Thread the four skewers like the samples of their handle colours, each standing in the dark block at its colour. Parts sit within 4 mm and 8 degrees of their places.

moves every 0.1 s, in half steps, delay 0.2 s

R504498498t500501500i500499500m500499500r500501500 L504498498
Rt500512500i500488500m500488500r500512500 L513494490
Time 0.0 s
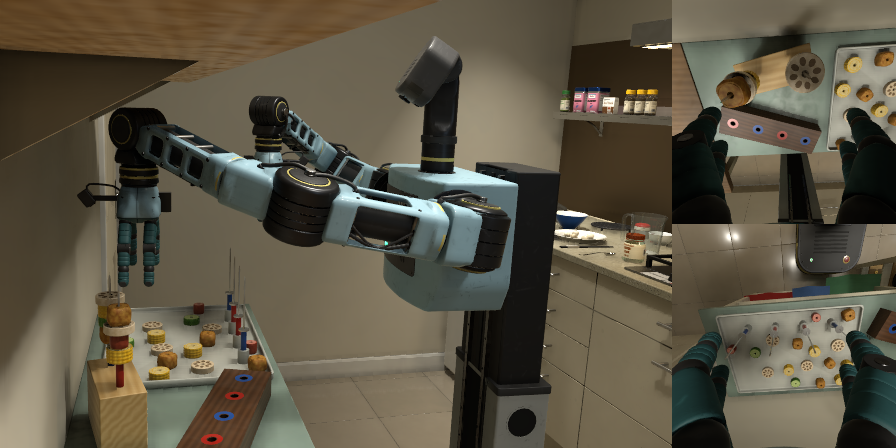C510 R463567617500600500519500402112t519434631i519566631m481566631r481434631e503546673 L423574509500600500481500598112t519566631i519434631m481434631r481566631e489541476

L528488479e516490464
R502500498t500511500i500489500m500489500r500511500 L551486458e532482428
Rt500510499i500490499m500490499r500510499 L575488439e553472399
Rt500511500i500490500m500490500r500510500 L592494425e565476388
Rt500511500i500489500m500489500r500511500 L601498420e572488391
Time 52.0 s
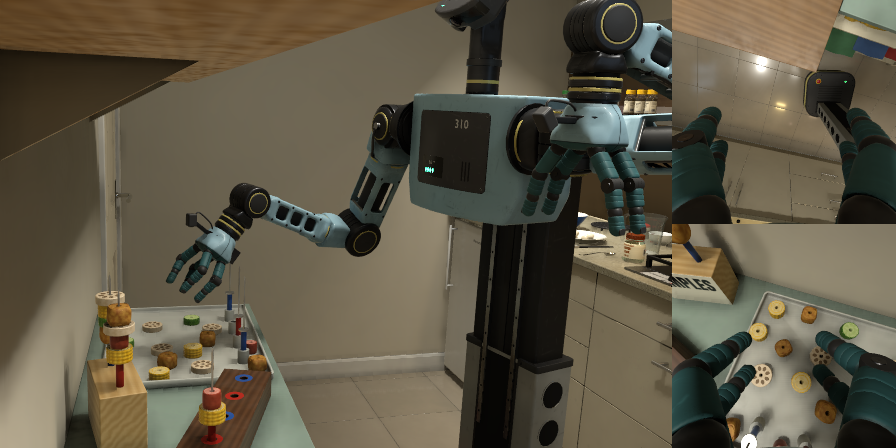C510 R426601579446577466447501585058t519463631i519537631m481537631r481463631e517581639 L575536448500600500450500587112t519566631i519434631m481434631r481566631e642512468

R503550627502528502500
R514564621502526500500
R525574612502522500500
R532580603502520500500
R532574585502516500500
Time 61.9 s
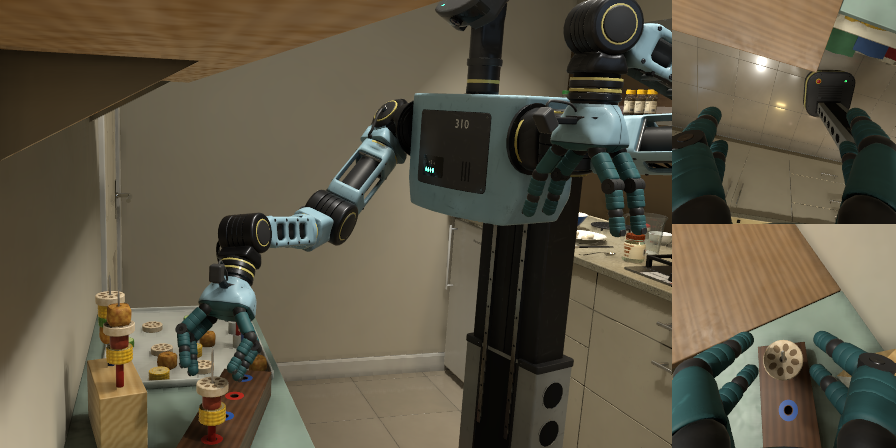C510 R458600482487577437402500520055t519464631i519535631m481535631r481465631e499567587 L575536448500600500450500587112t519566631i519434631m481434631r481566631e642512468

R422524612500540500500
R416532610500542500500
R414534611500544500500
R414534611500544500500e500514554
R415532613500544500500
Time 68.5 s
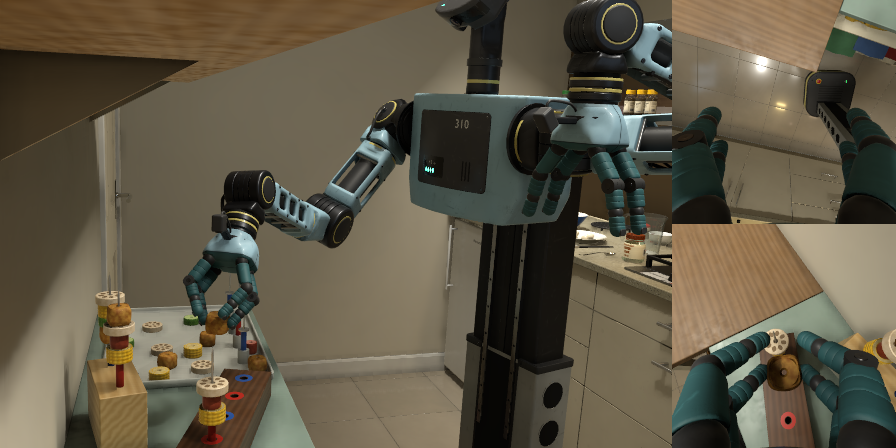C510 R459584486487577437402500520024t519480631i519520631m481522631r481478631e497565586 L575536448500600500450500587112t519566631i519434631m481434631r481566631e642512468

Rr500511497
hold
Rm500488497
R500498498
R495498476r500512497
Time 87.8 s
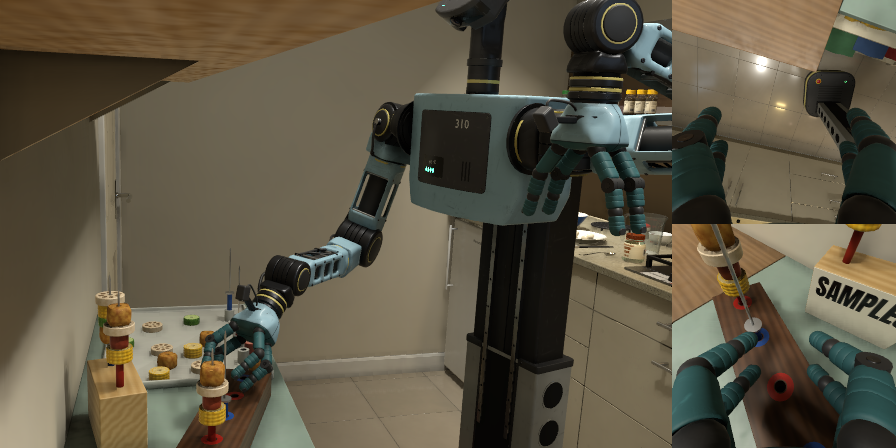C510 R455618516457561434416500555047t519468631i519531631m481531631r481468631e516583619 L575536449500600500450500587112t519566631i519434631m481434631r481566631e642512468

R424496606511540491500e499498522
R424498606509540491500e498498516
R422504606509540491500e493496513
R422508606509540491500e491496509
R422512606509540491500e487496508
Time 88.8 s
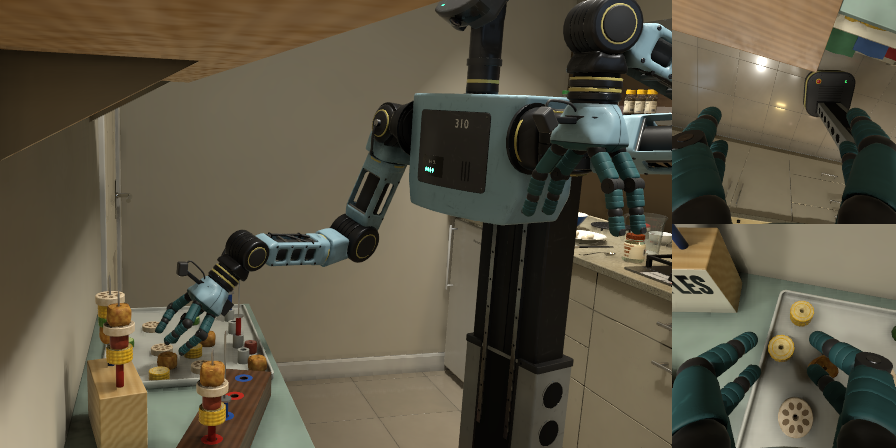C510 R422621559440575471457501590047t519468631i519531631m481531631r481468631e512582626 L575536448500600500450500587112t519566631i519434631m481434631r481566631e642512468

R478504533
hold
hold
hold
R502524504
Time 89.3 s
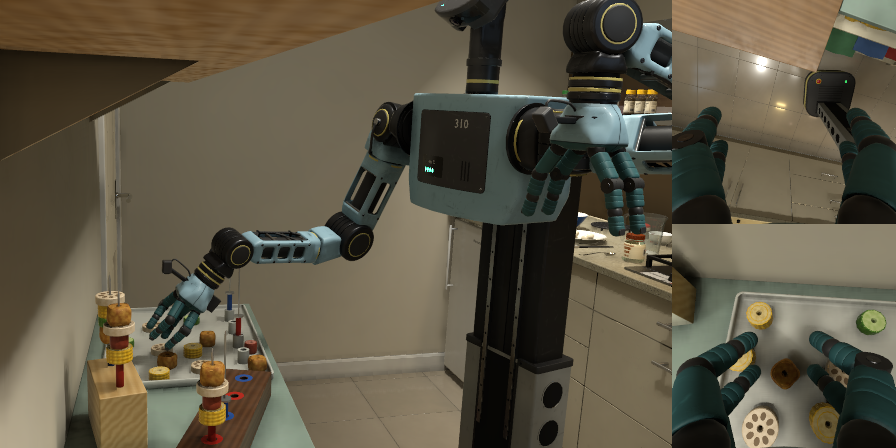C510 R417623566440577478466500594047t519468631i519531631m481531631r481468631e510581626 L575536448500600500450500587112t519566631i519434631m481434631r481566631e642512468

R503548506
R502560504
R502554504
R502536502
hold
hold
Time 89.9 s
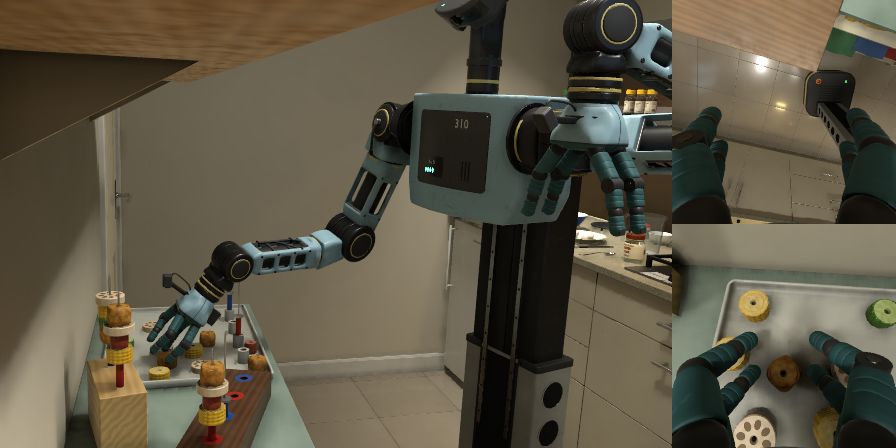C510 R417632566440577478466500594047t519468631i519531631m481531631r481468631e511582624 L575536448500600500450500587112t519566631i519434631m481434631r481566631e642512468

hold
hold
Rt500511500i500489500m500489500r500511500
Rt500506499i500490498m500490498r500510499
Rt500503500i500496500m500496500r500503500
Rt500504500i500496500m500495500r500504500
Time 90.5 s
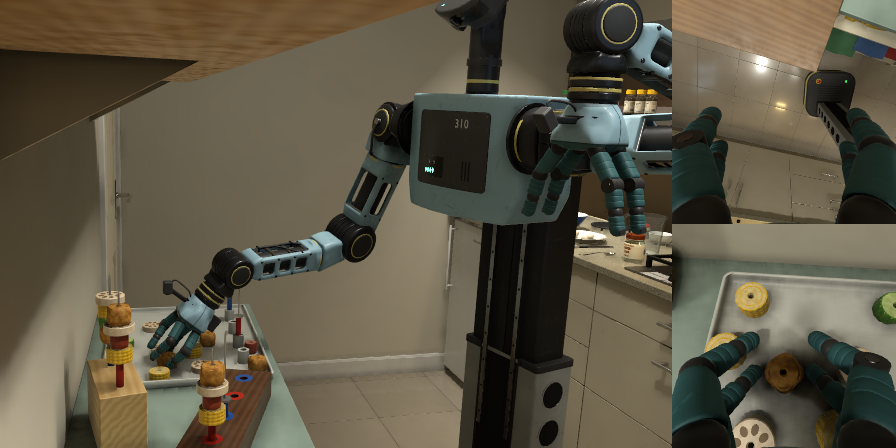C510 R417633566440577478466500594033t519475631i519524630m481524630r481476630e511582624 L575536448500600500450500587112t519566631i519434631m481434631r481566631e642512468

Rm500497501r500503501
hold
Rt500504499i500493498m500493498r500507498
Rt500512496i500479492m500478492r500521492
R502486502t500519492i500470485m500468484r500532485
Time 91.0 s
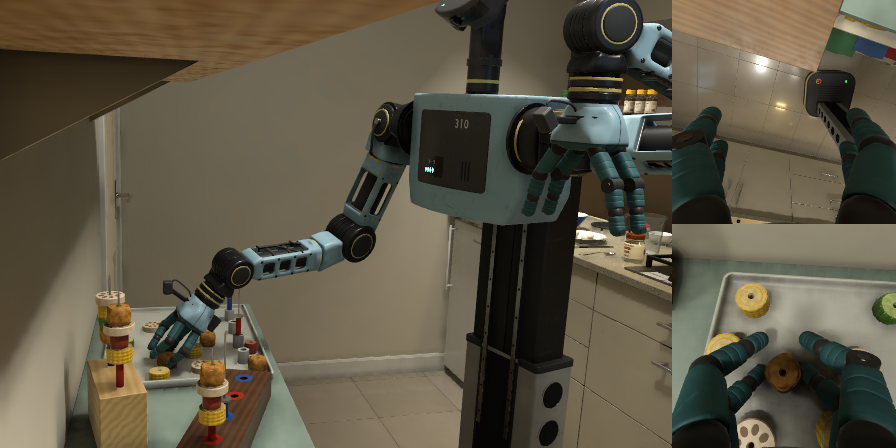C510 R417633566440577478466500594026t519479631i519521631m481522631r481477631e511582624 L575536448500600500450500587112t519566631i519434631m481434631r481566631e642512468

R502460500500498500500t500513494i500479490m500472487r500527488
R514436484500490500500t500491504i500515506m500500501r500501501e496498515
R531422458500478500500m500500501e494496515
R548422432500466500500r500502501e491496511
R560426414500458500500r500504500e488496503
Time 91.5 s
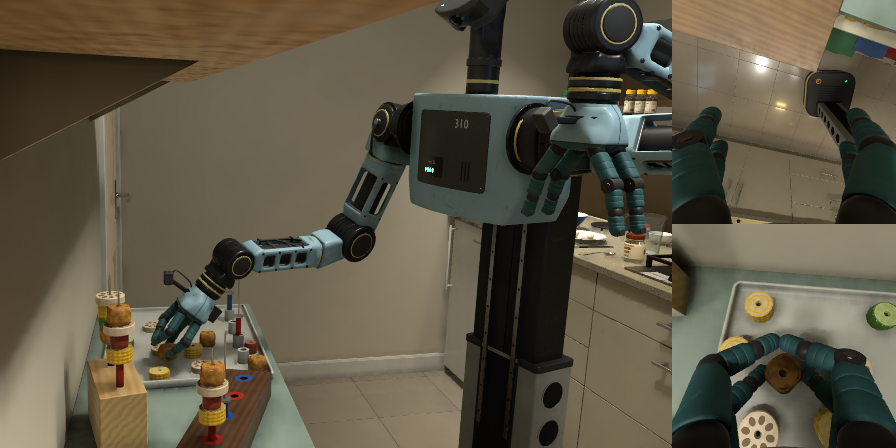C510 R420623562441577474460500592017t519482631i519515630m481523632r481477632e511581626 L575536448500600500450500587112t519566631i519434631m481434631r481566631e642512468

R566430406500452500500m500497499
R567432402500450500500i500501500m500496499r500504499
R569434401498450500500r500504499
R569434401498450498500m500495499r500505499
R571432401498450498500
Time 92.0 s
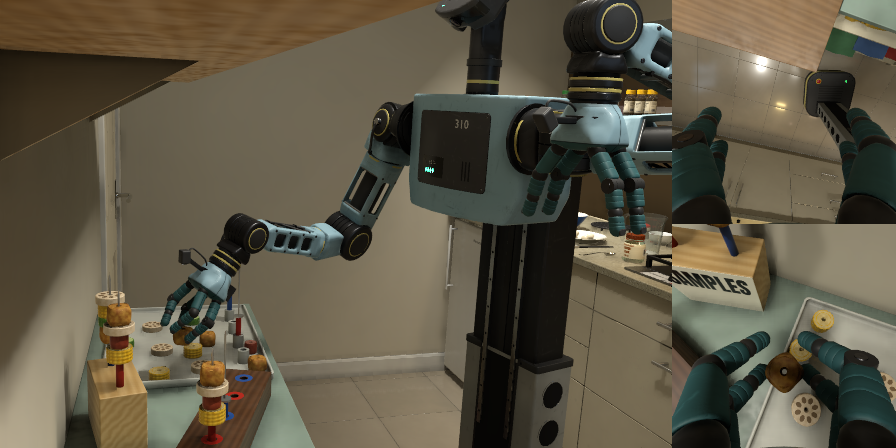C510 R432610544451577459435499576025t519480631i519520631m481523632r481478632e508581624 L575536448500600500450500587112t519566631i519434631m481434631r481566631e642512468

R569432401500450498500r500505498
R569432401500450500500m500494498r500506498e463480456
R569432403498450500500
R569432403498450498500m500493498r500506498
R569432403498450498500
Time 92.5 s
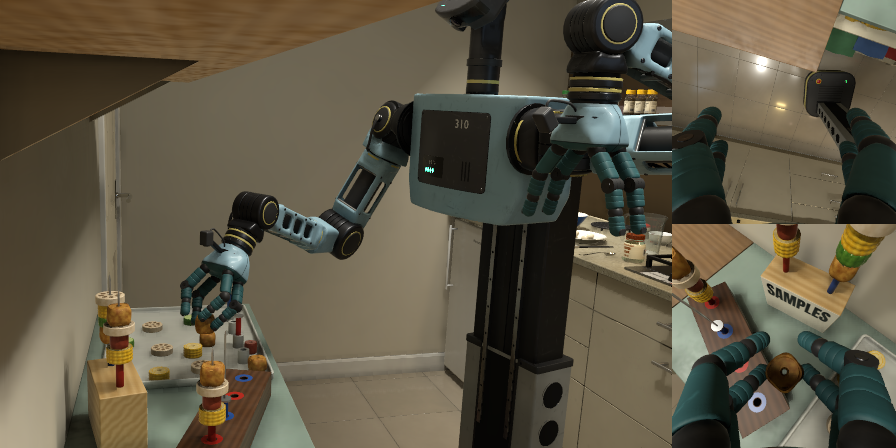C510 R447597523468577444413499549025t519480631i519520631m481523632r481478632e502578616 L575536448500600500450500587112t519566631i519434631m481434631r481566631e642512468

R564436412500454498500m500493498
R556446425500460500500m500492498r500507498
R540462449500472500500
R523478473
Rm500491498
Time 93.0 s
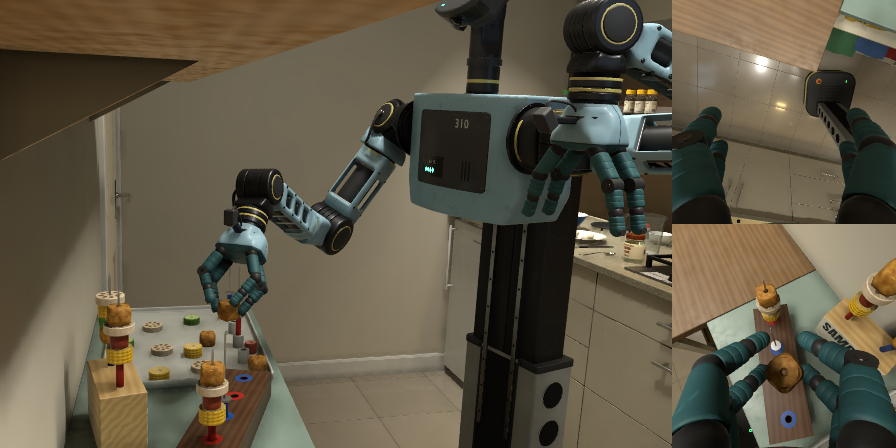C510 R461584505487577438402499519025t519480631i519520631m481522631r481478631e497573604 L575536448500600500450500587112t519566631i519434631m481434631r481566631e642512468

R502496502498498498500r500508498
hold
Rm500491497
Rr500509498
R499498492m500490497
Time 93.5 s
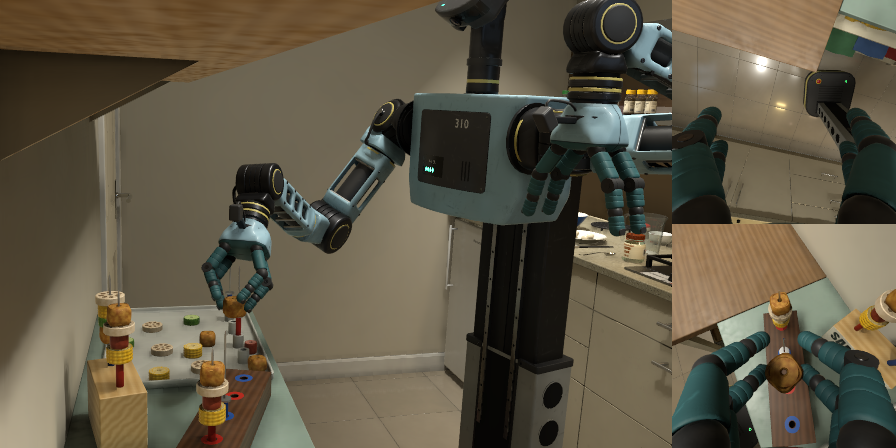C510 R461584504489577437402500518025t519480631i519520631m481522631r481478631e496572603 L575536448500600500450500587112t519566631i519434631m481434631r481566631e642512468

R495498470r500509497
R490500451r500510497
R492504445m500490497
R493506455r500510497
R495510474r500511497
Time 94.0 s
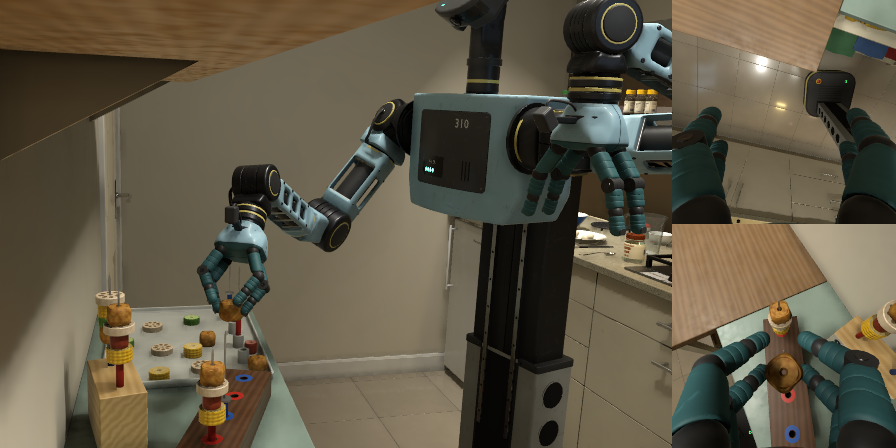C510 R460584497489577437402501518025t519480631i519520631m481522631r481478631e496569597 L575536448500600500450500587112t519566631i519434631m481434631r481566631e642512468

R499516492m500489497
R500520500
R502530502
R500548502r500512497
R500564502m500488497
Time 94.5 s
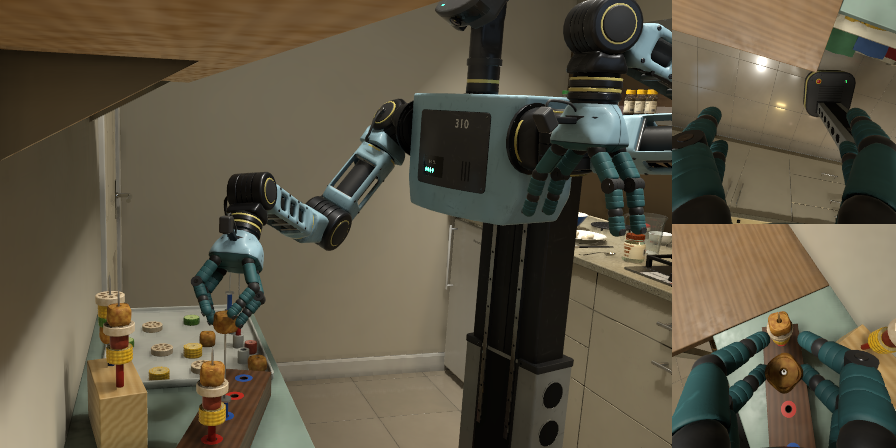C510 R459588493489577437402500518025t519480631i519520631m481522631r481478631e496569595 L575536448500600500450500587112t519566631i519434631m481434631r481566631e642512468

R500572504r500512496
R502576504r500512496
R502576504r500513496
R502576504m500487496
R500576504
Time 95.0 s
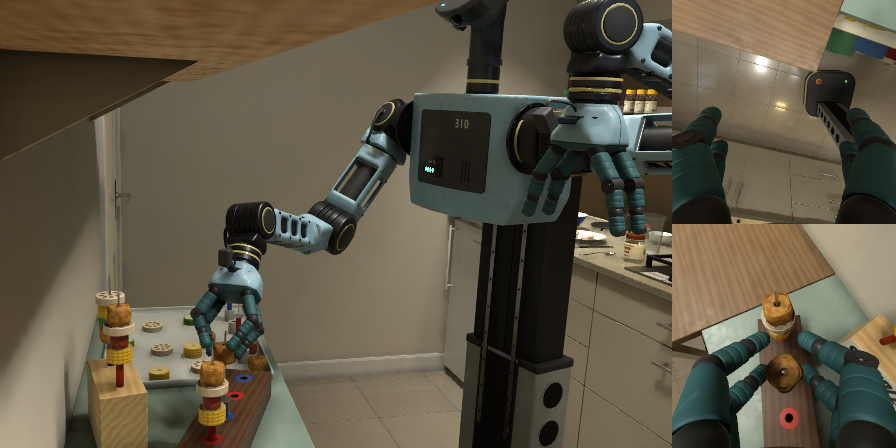C510 R459603493489577437402500518025t519480631i519520631m481522632r481478631e500572596 L575536448500600500450500587112t519566631i519434631m481434631r481566631e642512468

R500566504
R500542504r500513496
Rm500486496
hold
Rm500486495
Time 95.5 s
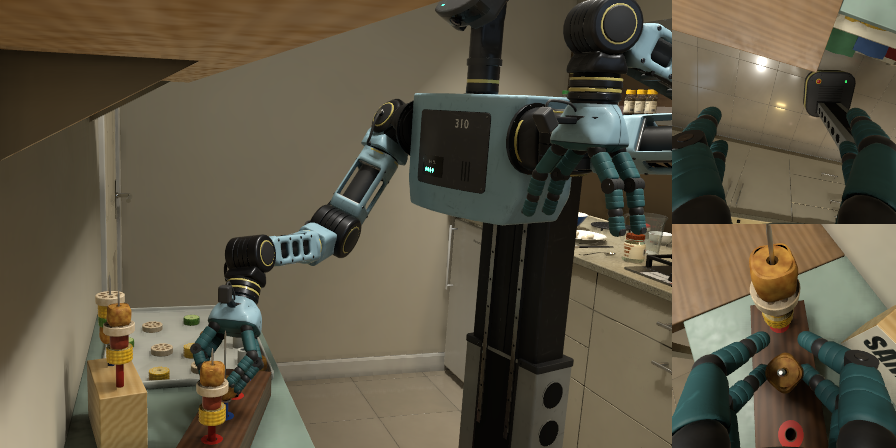C510 R459615493489577437402500518025t519480631i519520631m481522632r481478631e502573596 L575536448500600500450500587112t519566631i519434631m481434631r481566631e642512468

Rr500514496
Rm500485495
hold
Rt500491500i500509500m500495497r500505497
Rt500488500i500512500m500500498r500500498
Rm500501498r500498498
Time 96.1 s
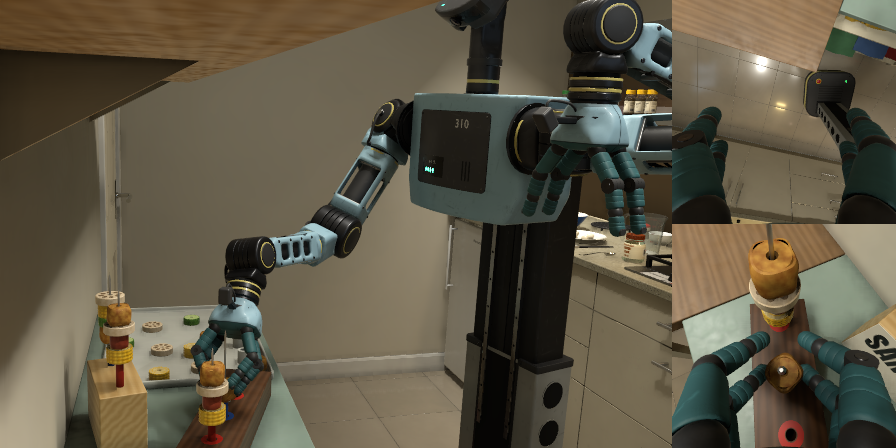C510 R459615493489577437402500518025t519479631i519521631m481522631r481478631e502573596 L575536448500600500450500587112t519566631i519434631m481434631r481566631e642512468

Rm500503499r500497499
Rm500504499r500496499
Rm500506500r500494500
Rm500507501r500493501
Rm500506502
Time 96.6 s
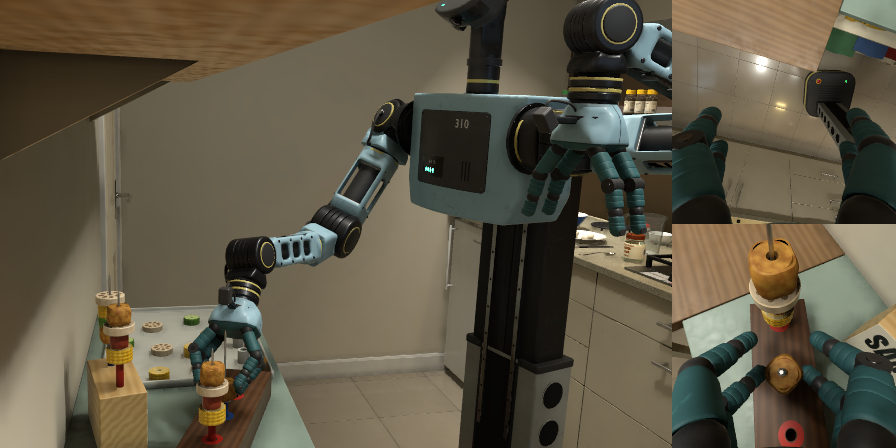C510 R459615493489577437402500518048t519468631i519532631m481525629r481474630e502573596 L575536448500600500450500587112t519566631i519434631m481434631r481566631e642512468

R501494510e493500509
R505478528r500498501
R502466554500502500500
R489462582500508500500
R467472600500516500500
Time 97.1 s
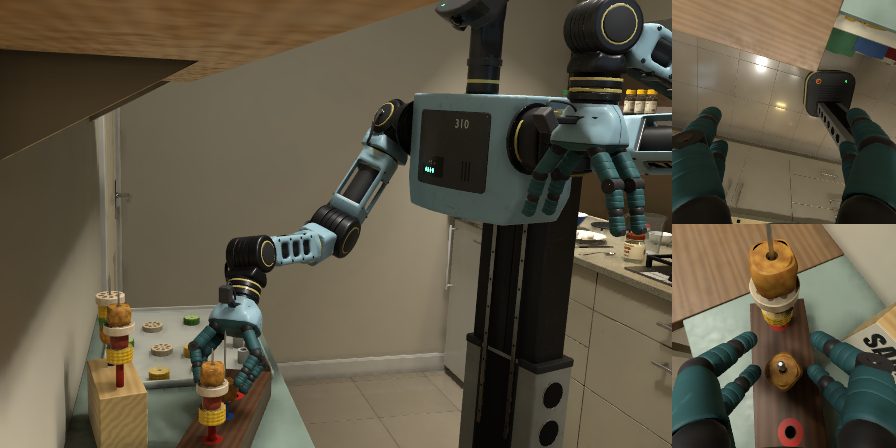C510 R460613495489577437402500518049t519468631i519532631m481532631r481468631e501574600 L575536448500600500450500587112t519566631i519434631m481434631r481566631e642512468

R444488609500524500500
R428504609500528500500
R420514608500532500500
R418518606500532500500
R418518606500534500500
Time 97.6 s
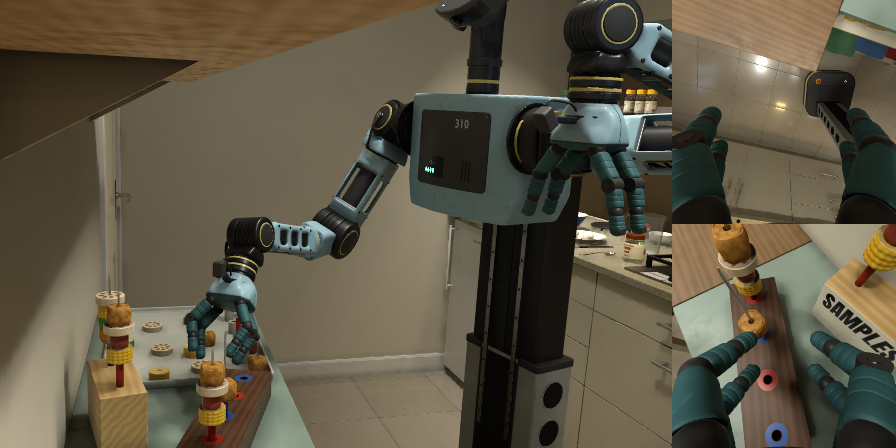C510 R450609516480577439405500531049t519468631i519532631m481532631r481467631e502577615 L575536448500600500450500587112t519566631i519434631m481434631r481566631e642512468

R418518606500532500500e496496551
R418518608500534500500
R418518606500532502500
R418516606502534502500
R416516606502532502500
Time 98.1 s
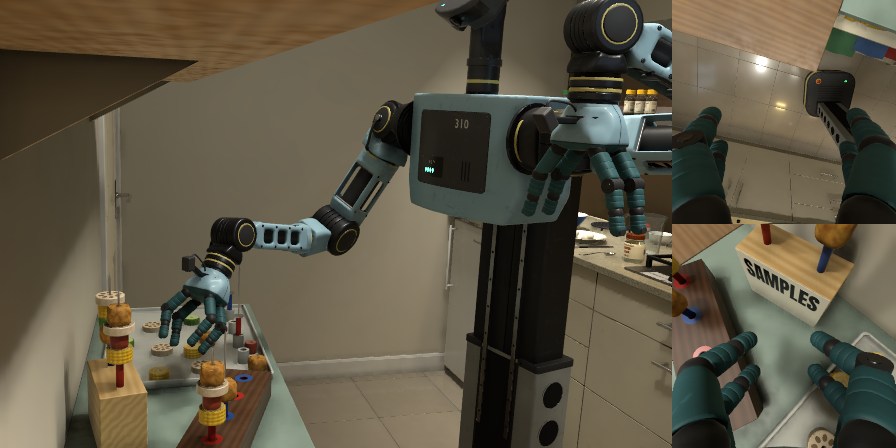C510 R432613537467577445415501553049t519468631i519532631m481532631r481467631e502577625 L575536448500600500450500587112t519566631i519434631m481434631r481566631e642512468

R418518606502534500500
R418518606500534500500
R420516606500534500500
R418516608500532502500
R418516608500532502500e480484514
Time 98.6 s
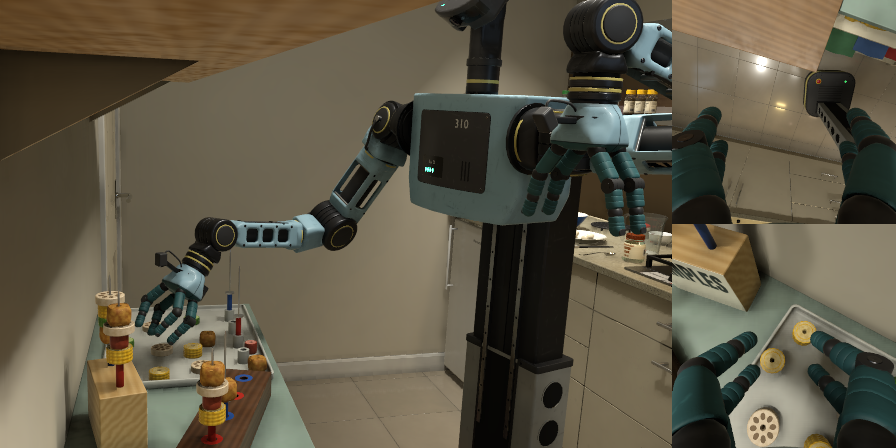C510 R414617559455577455430501571049t519468631i519532631m481532631r481467631e500575630 L575536448500600500450500587112t519566631i519434631m481434631r481566631e642512468

R420518606500534502500e475482509
R420516606500534502500
R425516599500532500500
R436512586502526500500
R453508564502520500500
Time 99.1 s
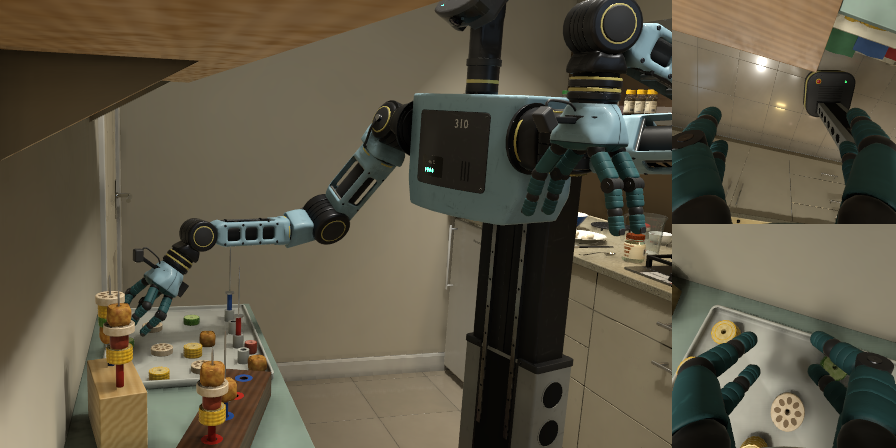C510 R395621583445576467450501587049t519468631i519532631m481532631r481467631e495572632 L575536448500600500450500587112t519566631i519434631m481434631r481566631e642512468

R474504537
R490500515
R498500504500502502500
hold
hold
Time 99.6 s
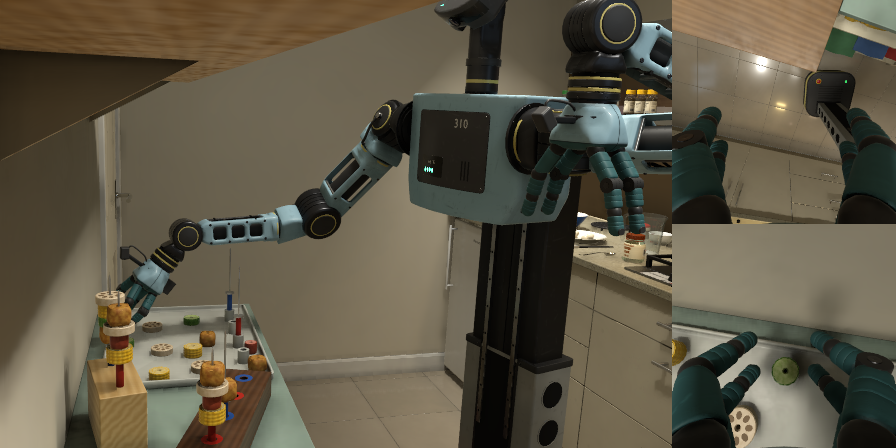C510 R388623591442577473458500591049t519468631i519532631m481532631r481467631e492570631 L575536448500600500450500587112t519566631i519434631m481434631r481566631e642512468

R500526500
R500552500
R502564500
R502558502
R504538502
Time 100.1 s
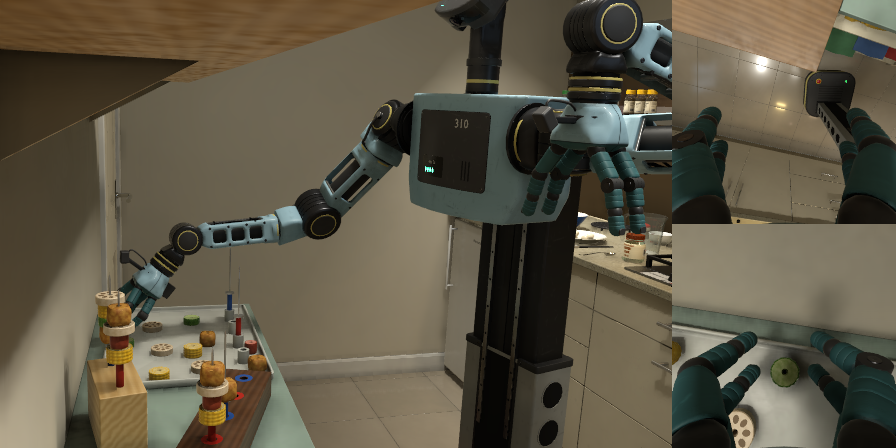C510 R388628591442577473458500591049t519468631i519532631m481532631r481467631e491570628 L575536449500600500450500587112t519566631i519434631m481434631r481566631e642512468

hold
hold
hold
hold
hold
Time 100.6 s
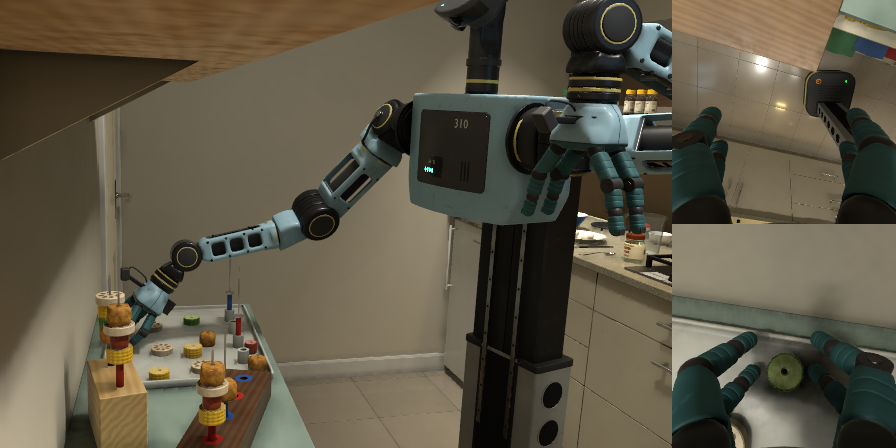C510 R388634591442577473458500591049t519468631i519532631m481532631r481467631e491570627 L575536448500600500450500587112t519566631i519434631m481434631r481566631e642512468

Rt500505500i500495500m500495500r500505500
hold
Rt500505500i500495500m500495500r500505500
Rt500506500i500495500m500494500r500505500
R500500502t500505500i500495500m500494500r500505500
Rt500503499i500496499m500495499r500504499
Rt500510497i500484495m500483495r500517495
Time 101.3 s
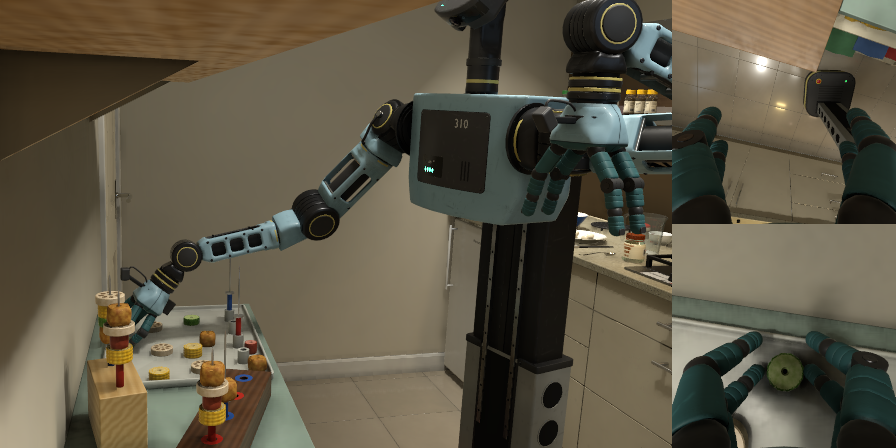C510 R388634591442577473458500591034t519476631i519526631m481525631r481474631e491570626 L575536448500600500450500587112t519566631i519434631m481434631r481566631e642512468

Rt500517493i500474490m500473489r500527489
R502484500r500527489
R504460500t500493502i500509503m500499500r500502500
R518440484500494500500r500502501
R539430457500486500500t500488505
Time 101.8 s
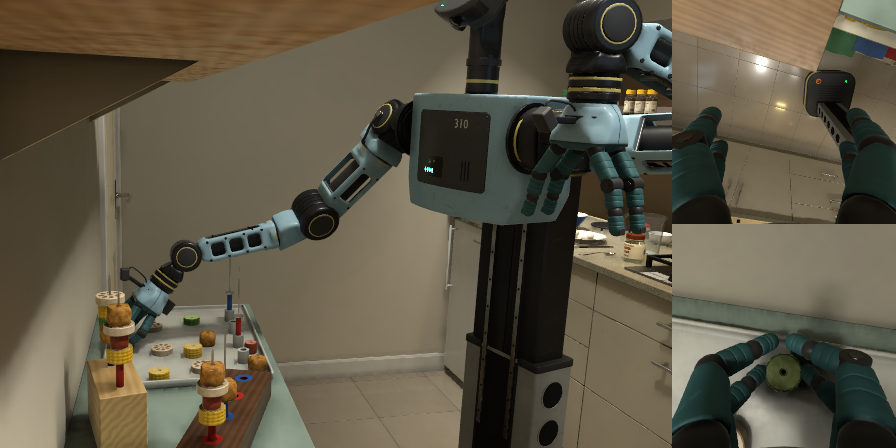C510 R388633591442577473458500591000t519491626i519504624m481523631r481476631e491570627 L574536448500600500450500587112t519566631i519434631m481434631r481566631e642512468

R560434431500478500500m500498500r500504500
R574442411500472500500m500497500e526516519
R579448402500468500500r500505499
R583452400500466498500m500496500r500505499
R583454400500466498500m500495499r500506499
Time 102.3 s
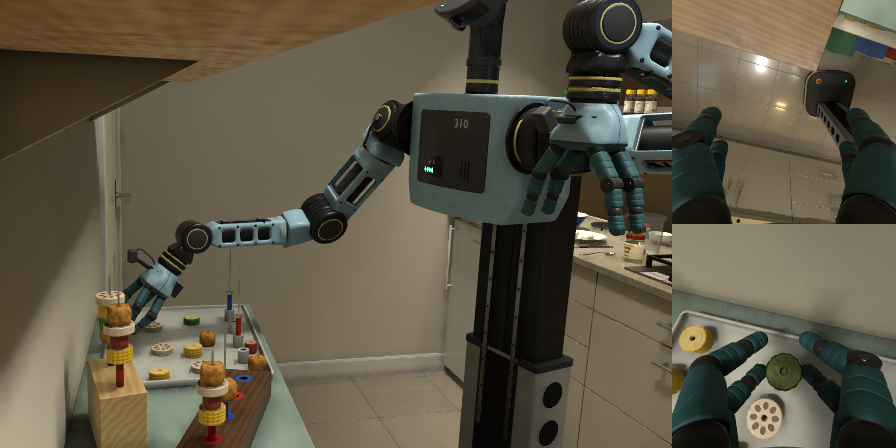C510 R400619577446576465445499584029t519477631i519522631m481525632r481475632e497573632 L575536448500600500450500587112t519566631i519434631m481434631r481566631e642512468

R583454402498466498500
R583454402498468498500m500494499
R585452401498468498500r500506499
R585452401500468500500m500493498r500507498
R585452399500466500500e493500477
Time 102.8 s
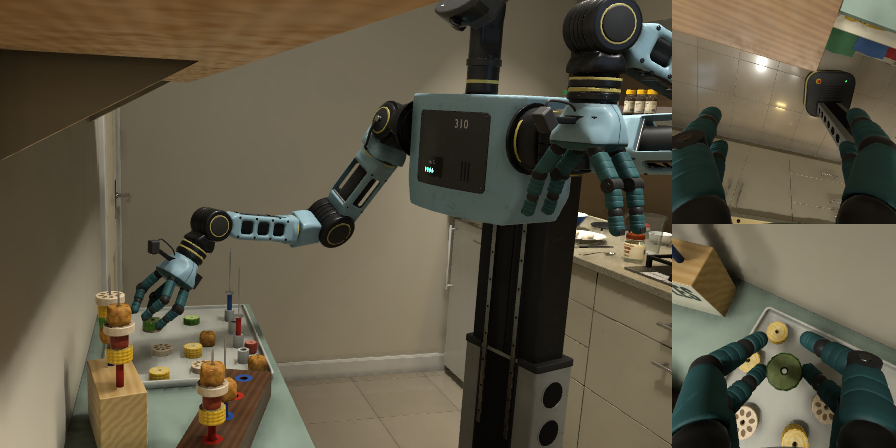C510 R415610559454577455429500571029t519477631i519523631m481525632r481476632e500575631 L575536448500600500450500587112t519566631i519434631m481434631r481566631e642512468

R583452402498466498500m500493498
R583452402498466498500m500493498r500508498
R583452402498466498500m500492498
R583452402500466500500
R583452402500468500500r500508498
